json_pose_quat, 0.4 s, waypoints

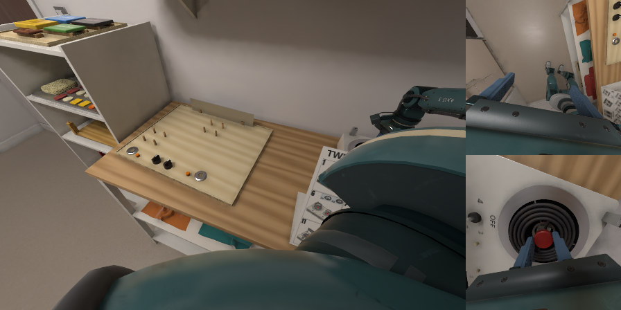R 185 -751 105, 0 0 -100, 89 -45 0, 36. L 328 296 493, 0 0 -100, 0 -100 0, 110. Base. Head -34 46. Camera 96 -46 565, 58 -39 -72, -56 -83 0
{"right": {"position": [0.185, -0.751, 0.105], "rotation": [0.002, 0.852, 0.524, 0.001], "gripper": 0.036}, "left": {"position": [0.328, 0.296, 0.493], "rotation": [0.000, -1.000, 0.000, 0.000], "gripper": 0.110}, "base": [0.000, 0.000, 0.000], "head": [-0.599, 0.797]}

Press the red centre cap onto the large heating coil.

{"right": {"position": [0.185, -0.752, 0.103], "gripper": 0.028}}
